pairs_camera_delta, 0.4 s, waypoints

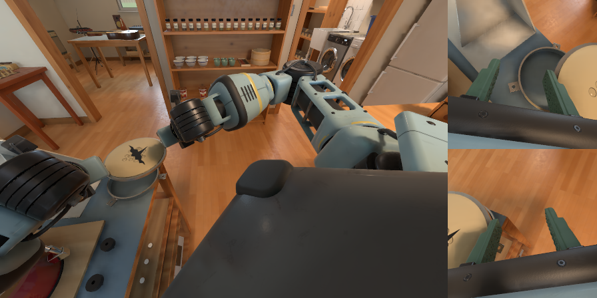R -161 -39 492, -47 9 88, 77 -45 45, 60. L -347 73 377, -51 12 85, 73 -46 51, 59. Base. Head -54 44. Camera 455, 0 -72 -69

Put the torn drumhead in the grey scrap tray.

R: position x=-6 y=+4 z=-6 rotation rx=-0.7 ry=-1.7 rz=-0.3 grip=+3 | L: position x=+10 y=-4 z=+3 rotation rx=+0.9 ry=+1.7 rz=+0.4 grip=+3 | base forward=+4 left=-6 turn_left=-0.4
